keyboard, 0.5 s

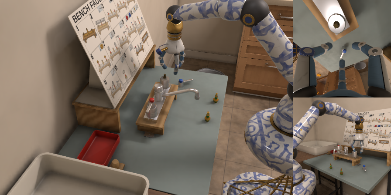R 106 729 1161, 1 100 -1, -20 1 98, 59, tips 0 -37 146, 32 19 146, -33 19 146. Base. Camera 871, -1 61 79, 100 2 0

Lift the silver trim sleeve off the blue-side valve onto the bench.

> a35 r1 s44 e19 x1
